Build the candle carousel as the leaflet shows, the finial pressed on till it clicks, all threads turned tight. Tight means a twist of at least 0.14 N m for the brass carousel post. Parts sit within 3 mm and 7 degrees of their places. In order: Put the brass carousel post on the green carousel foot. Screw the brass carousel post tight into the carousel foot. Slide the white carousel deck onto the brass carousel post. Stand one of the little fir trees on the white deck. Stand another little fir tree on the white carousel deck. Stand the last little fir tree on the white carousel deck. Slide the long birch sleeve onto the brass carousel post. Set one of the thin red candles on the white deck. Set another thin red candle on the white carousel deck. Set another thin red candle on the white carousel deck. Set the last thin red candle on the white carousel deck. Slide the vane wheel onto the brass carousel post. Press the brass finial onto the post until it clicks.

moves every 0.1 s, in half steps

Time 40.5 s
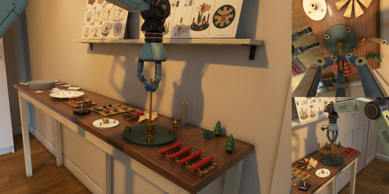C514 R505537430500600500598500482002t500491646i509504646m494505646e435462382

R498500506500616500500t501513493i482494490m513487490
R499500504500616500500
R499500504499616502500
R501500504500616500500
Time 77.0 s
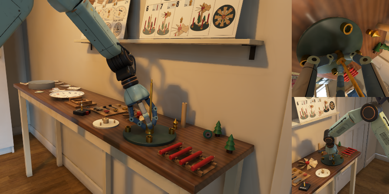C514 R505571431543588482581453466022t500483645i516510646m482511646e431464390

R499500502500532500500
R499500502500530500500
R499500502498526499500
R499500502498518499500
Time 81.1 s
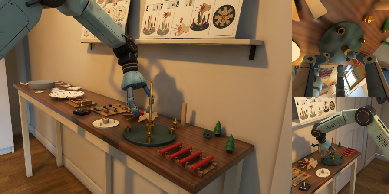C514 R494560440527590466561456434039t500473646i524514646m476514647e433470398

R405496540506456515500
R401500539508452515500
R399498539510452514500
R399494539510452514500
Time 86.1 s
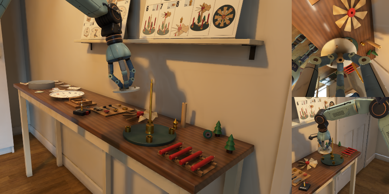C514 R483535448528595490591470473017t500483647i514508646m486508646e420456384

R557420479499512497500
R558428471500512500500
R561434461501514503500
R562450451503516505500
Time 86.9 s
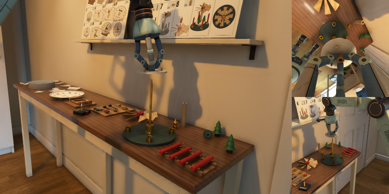C514 R505519432520597489586477454017t500483646i515508646m486508646e428458381

R506520494500502500500
R501516498
R501510498
R500504500
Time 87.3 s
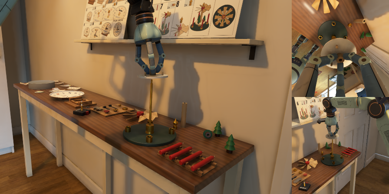C514 R506522431520597489586477454017t500483646i515508646m486508646e428458381

hold
Rm507494496
hold
hold
R501500498
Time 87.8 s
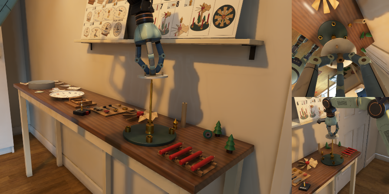C514 R506522431520597489586477454017t500483646i515508646m486508646e428458381

R499504497503502503500
R499506496504502506500
R499506496506502506500
R499506497504502506500
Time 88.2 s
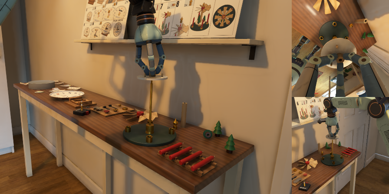C514 R505523431517598491586481452017t500483646i514508646m486508646e429458381

R499508497
R501510498
R500512500
R500512500
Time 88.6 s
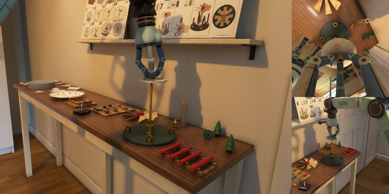C514 R505525430515598492586483451017t500483646i514508646m486508646e429458381

R500512500
R500510500
R500510500
R500508500
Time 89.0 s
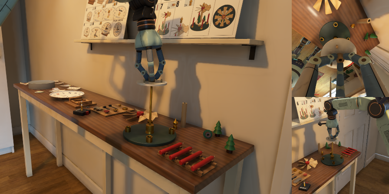C514 R505527430515598492586483451017t500483646i514508646m486508646e429458381

hold
hold
R500500500
hold
R500508500499500497500m506495497
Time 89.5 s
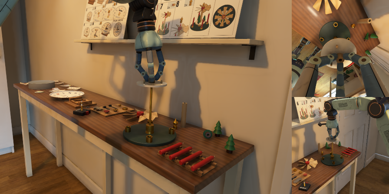C514 R505528430516598492586482451017t500483646i514508646m486508646e429458381

R498522499498500493500i494496497
R497540501494500487500t500506497
R495558503492498480500
R496572501490498478500m506496497
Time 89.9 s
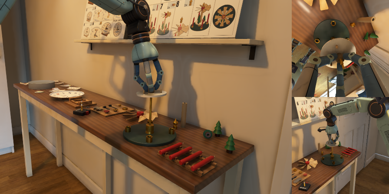C514 R505538431527595487583470453017t500483646i515508646m486507646e427458381

R496578501489500475500t500506498i495497498
R496580501490500478500
R496580501494500485500m505495497
R498574499t500505498m504496498
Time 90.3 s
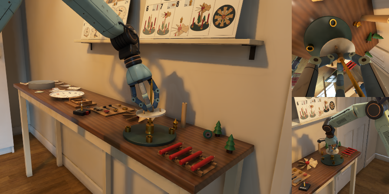C514 R505555431539590482579457455017t500484646i516508647m486507646e428460385

R501562498m505496498
R501546498i493496496m506498498
R501528498
R501516498
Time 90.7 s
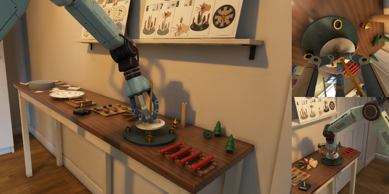C514 R504564431539590482578457455017t500485646i516509647m486507647e430462388

hold
hold
R500500500
hold
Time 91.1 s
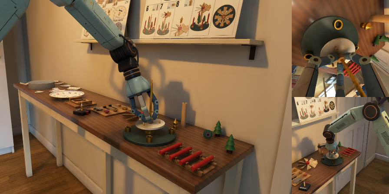C514 R504564431539590482578457455017t500485645i516509647m486507647e430462388

Rm506499497
hold
R500500500
hold
hold
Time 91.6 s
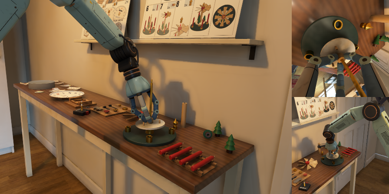C514 R504564431539590482578457455017t500485645i517509647m487508646e430462388

hold
Rt500502499i492495496m505499498
Rt500501500i496498498m503500499
R503502499t500499500i501500500m499500500
Rt500498500i502501500m498501500
R503502499t500495500i503502500m496502500
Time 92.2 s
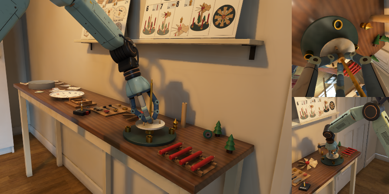C514 R504564431539590482578457455019t500484645i518510647m485508646e430462388

Ri503502500
Ri502501500
Rt500496501
Rt500496502
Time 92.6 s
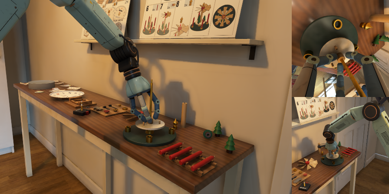C514 R505564430539590482578457455025t500482644i521512647m482510646e430462388

Rt500495502
hold
R502502501500500500500t500495502
Rt500494503
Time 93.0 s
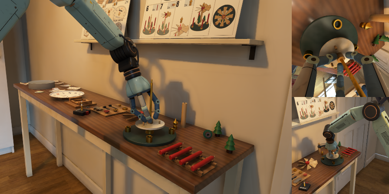C514 R505564430540590482578457455026t500482644i521512647m482510646e430462388

hold
R500496500
R497482501t500493503
R499462497493496502500
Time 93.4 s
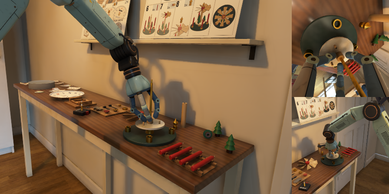C514 R504562431540590482578457455029t500477647i521512647m482510646e430462387

R502440488480492502500t500500499m499501500
R509430478469488505500t500502499i499500500
R517428468461484510500m499501500
R524430459456482513500m499501500
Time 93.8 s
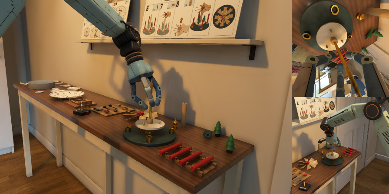C514 R506548425538586467584452472029t500477647i520512647m481511646e429461387

R529432457456482513500
R533444462464482514500
R543466472477482512500
R559488481489482507500
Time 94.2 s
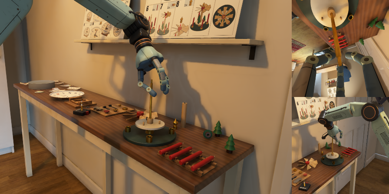C514 R514535417536579451590457496029t500477647i520512647m481511647e433464389

R573512490506478502500
R583530498520476496500
R585542503530474493500
R585550503536472493500
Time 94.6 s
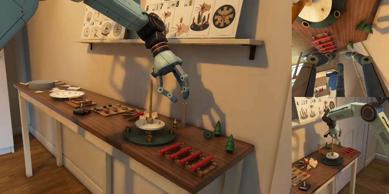C514 R531541416544584467590456507029t500477647i520512647m481511647e438466386

R579550496540470494500
R569544482538468493500
R558538464532470493500
R546530450525474494500
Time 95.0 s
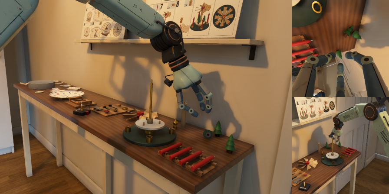C514 R546551414550587500586451515029t500477647i520512647m481511647e443465379

R538524441517478493500
R534522442509482490500
R533526452505488491500
R528524467502492492500
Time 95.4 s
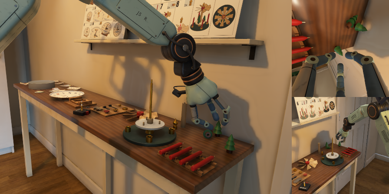C514 R554557402554583514580444522029t500477647i520512647m481511647e446466373

R520522485
R511518497
R508512501
R504506501
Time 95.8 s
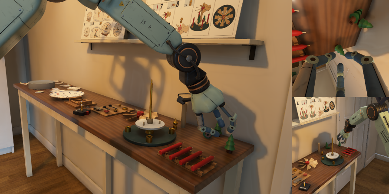C514 R558560401555582516579443523029t500477647i520512647m481511647e450468373

hold
hold
hold
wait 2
R506512502
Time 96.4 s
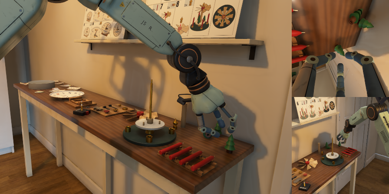C514 R558561401555582516579443523029t500477647i520512647m481511647e450468373

R514526502
R522538505
R525542506501502498500
R521534507
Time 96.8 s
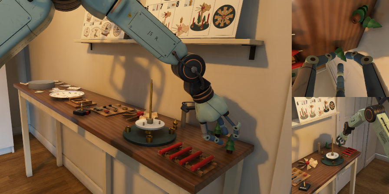C514 R562568402555582515579443523029t500477647i520512647m481511647e455473374

R513522504
R506510502
hold
R500500500
hold
Rt500505500i495497499m504497500
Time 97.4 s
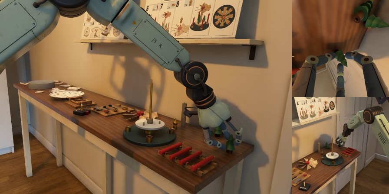C514 R564571402556582515579442522029t500477647i520512647m481511647e457476375

hold
Rt500505500i495497500m504497500
Rt500505500i496498500m504498500
Rt500505500i496498500m505498500
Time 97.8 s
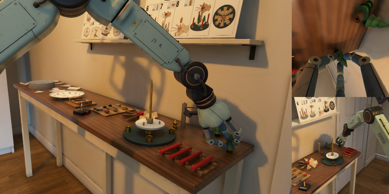C514 R564571402556582515579442522018t500484647i515509647m484509647e457476375

Rt500505500i500500499m501500500
Rt500502498i495497497m505497497
Rt500505497i490494495m509494495
Rm510494495
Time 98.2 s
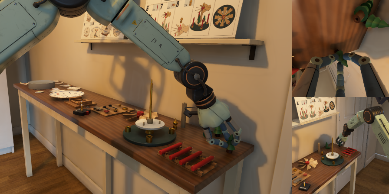C514 R564571402556582515579442522015t500486646i514508646m485508647e457476375

Rt500504498i493497497m508496496
Rm508497496
Ri493498497
hold
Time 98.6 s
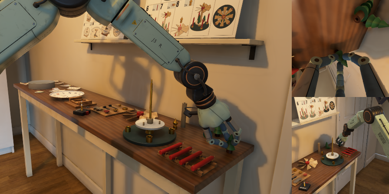C514 R564571402556582515579442522015t500486646i514507646m485507646e457476375

R500498500i492498497
R500484500500498500500t500505498m509497496
R499468502
R494460506497492501500m509496496
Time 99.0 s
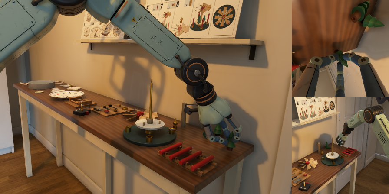C514 R564567402556582516578442523015t500486646i514508646m485508647e456474374

R486460510494482504500i491497496
R478468516492470504500
R470474522492460504500m510496495
R464478526494454506500i491496496
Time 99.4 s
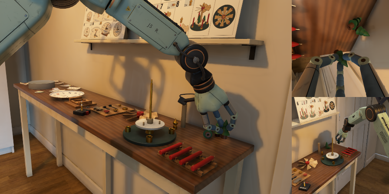C514 R559560406549584523573446542015t500486646i514508646m485508647e452470373

R464480526496450507500t500505497i490496495m511495494
R463482524496448505500t500506497m511495495
R461482523498446506500
R462484521500446506500m511496495
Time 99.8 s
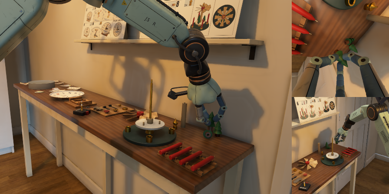C514 R550556412534587536554451569014t500486646i513508646m486508646e451469372

R462486519501448504500
R463488517503448503500
R460488519503448503500
R458490518503448503500
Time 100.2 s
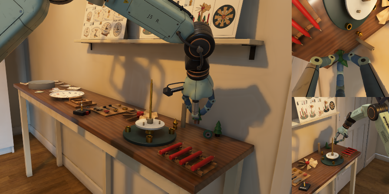C514 R541553416514587547524451584014t500486646i513508646m486508646e452469371

R459492516506448502500
R460492514506448502500
R460490514506448502500
R456492517506446502500
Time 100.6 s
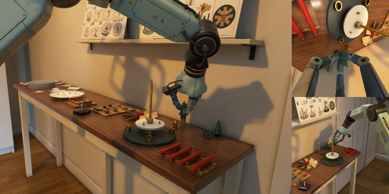C514 R531551420494585552491448585014t500486646i513508646m486508646e454471371

R455494521506448502500
R454494525506450502500
R451498526508454502500
R459506522506462502500
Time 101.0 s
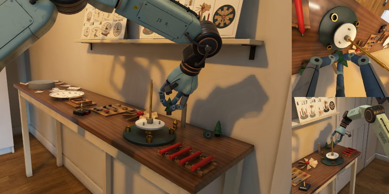C514 R520550425473583550461444573014t500486646i513508646m486508646e456474373

R471512518506472500500
R484518510504484501500
R493522502i489497495
R497518501500498500500
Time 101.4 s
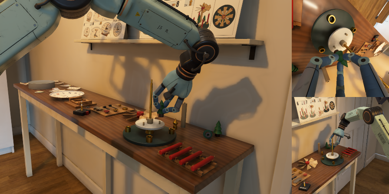C514 R516553427466581547452442566014t500486646i513508646m486508646e458476375

R499510502
R500504500
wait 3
Rt500504498
hold
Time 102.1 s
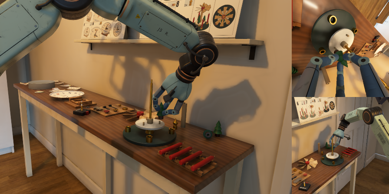C514 R516554427466581547452442565014t500486646i513508646m485508646e458477375

hold
R498502499
R498506499503500503500
R498508499
R499508497503500503500
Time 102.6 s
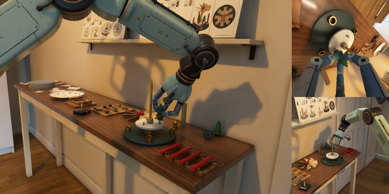C514 R515556427465580549453440564014t500486646i513508646m485508646e459477375

R496508499504500501500
R498510499
R500510500
R500510500
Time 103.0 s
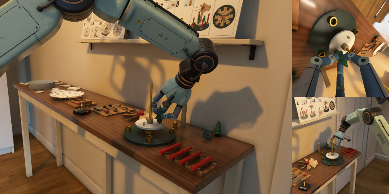C514 R515558427464579550453439563014t500486646i513508646m485508646e459478375

R500510500
R500510500m512496494
R500508500
hold
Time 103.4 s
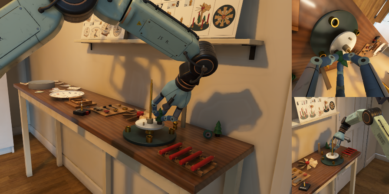C514 R515560427464579550453439563014t500486646i513508646m486508646e460478375

R500502500
hold
hold
R499500497
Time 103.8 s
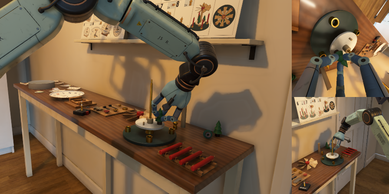C514 R515560427464579550453439563014t500486646i513508646m486508646e460478375

R499500496
R499500496
R499500496
hold
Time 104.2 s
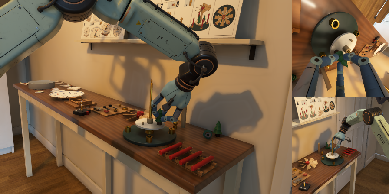C514 R514560426464579550453439563014t500486646i513508646m486508646e459478375

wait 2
Rt500502499i495499498m506498497
Rt500501500i499500500m501500500
Rt500498500i502501500m498501500
Rt500496500i503502500m497502500
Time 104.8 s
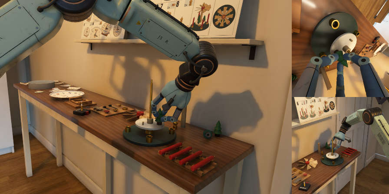C514 R515560426464579550453439563017t500486646i514509647m484509647e459478375

Rt500492500i506503500m495503500
Rm495503500
Rm498502500
hold
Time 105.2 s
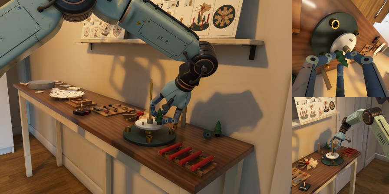C514 R515560426464579550453439563030t500478646i520512647m480512647e459478375

hold
hold
R500482500
R504464499500502500500
R513456492500506500500
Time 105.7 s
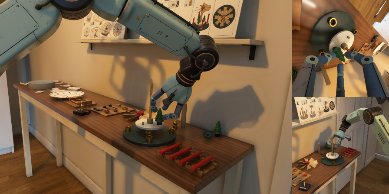C514 R515555426465579550454439564030t500478646i520512647m480512647e459477374

R527458481500512500500
R550474468498520499500
R569490455497530501500
R581504451498538499500
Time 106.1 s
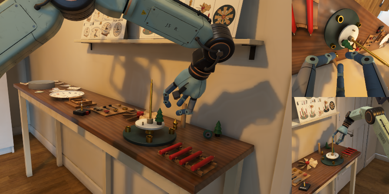C514 R528550418475580554466440572030t500478646i520512647m480512647e461478370

R583512453499542497500
R574514474501544498500
R562516497503548499500
R555514520504550499500
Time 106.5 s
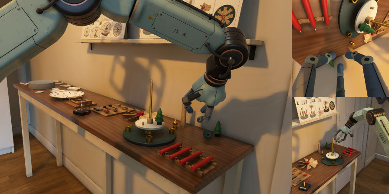C514 R544553414495580560492439579030t500478646i520512647m480512647e464481367

R552512534504552499500
R557514533504554499500
R558514527504552499500
R553518526504544499500
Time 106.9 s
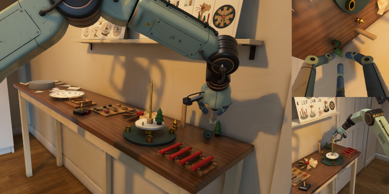C514 R557556421518577561522437574030t500478646i520512647m480512647e464481369

R543524524503532499500
R529526522500520500500
R515522520500508500500
R505514512
